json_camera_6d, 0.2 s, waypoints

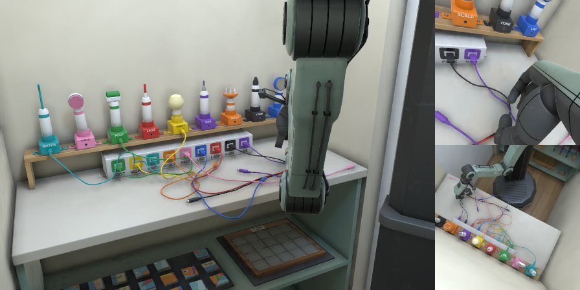R 203 4 1257, -18 94 29, 27 -24 93, 13, tips 22 33 129, 23 78 131, 8 53 90, -13 49 80. Base. Camera 533, -2 -94 -35
{"arm": {"position": [0.203, 0.004, 1.257], "rotation": [-0.945, -0.247, 0.212, 0.272, -0.241, 0.932], "gripper": 0.013, "thumb": [0.022, 0.033, 0.129], "index": [0.023, 0.078, 0.131], "middle": [0.008, 0.053, 0.090], "ring": [-0.013, 0.049, 0.080]}, "base": [0.000, 0.000, 0.000]}

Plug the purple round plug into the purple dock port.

{"arm": {"position": [0.181, 0.020, 1.256], "rotation": [-0.929, -0.273, 0.250, 0.321, -0.258, 0.911], "gripper": 0.014, "thumb": [0.022, 0.029, 0.129], "index": [0.023, 0.077, 0.131], "middle": [0.008, 0.052, 0.090], "ring": [-0.013, 0.048, 0.080]}, "base": [0.000, 0.000, 0.000]}
